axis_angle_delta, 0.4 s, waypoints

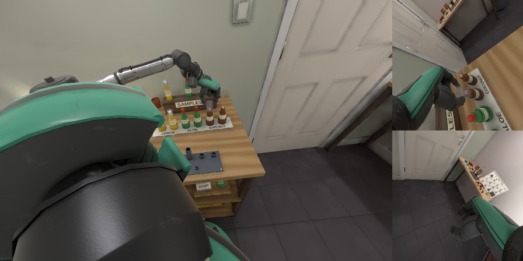R 391 -370 272, 0 0 -100, 98 18 0, 10, tips 15 29 125, 15 65 125, 6 43 74, -10 40 66, -21 39 59. L 393 470 133, 3 15 -99, -93 37 3, 14, tips 15 -26 125, 15 -65 125, 7 -44 65, -10 -42 57, -22 -41 52. Base. Head 57 42. Camera 95 70 468, 33 62 -71, 83 -55 -10

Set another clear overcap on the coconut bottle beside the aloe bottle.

right position: 0.0 0.0 0.0; gripper: 1.0; thumb: 0.0 0.0 0.0; index: 0.0 -0.1 0.0; middle: 0.0 0.0 0.0; ring: -0.1 0.0 0.0; little: 0.0 0.0 0.0
left position: 0.0 0.0 -1.8; rotation: -0.11 -0.96 0.25 0.2; gripper: 0.0; thumb: 0.1 -0.7 -0.1; index: 0.1 0.7 -0.2; middle: 0.0 0.0 0.0; ring: 0.0 0.0 0.0; little: 0.1 0.1 0.1
base: 0.0 0.0 0.0
